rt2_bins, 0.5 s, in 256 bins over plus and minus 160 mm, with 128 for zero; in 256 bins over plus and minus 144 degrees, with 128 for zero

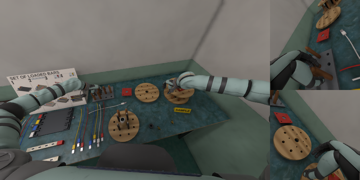R 509 -198 172, 0 0 -100, 94 34 0, 42, tips 13 12 105, 20 66 105, 6 67 106. L 518 329 85, 0 0 -100, -75 66 0, 27, tips 13 -20 104, 20 -59 105, 6 -59 105. Base. Head 3 49. Camera 80 5 663, 65 3 -76, 5 -100 0

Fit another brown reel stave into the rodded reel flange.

0 128 128 128 128 128 128 120 128 128 128 128 128 128 128 128 128 128 128 127 128 128 128 197 128 125 128 128 132 128 128 133 128 128 128 128 128 128
